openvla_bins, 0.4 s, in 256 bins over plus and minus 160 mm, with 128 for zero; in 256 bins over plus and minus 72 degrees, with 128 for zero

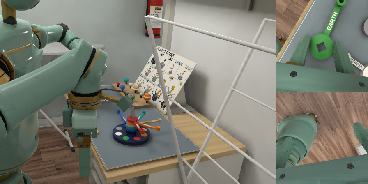R -117 138 607, -7 93 36, 14 37 -92, 110. L -274 25 1410, -40 66 64, 73 -19 65, 42. Base. Camera 601, 7 -93 -36

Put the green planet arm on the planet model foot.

128 128 128 128 128 128 255 176 126 64 133 75 108 74 128 128 128
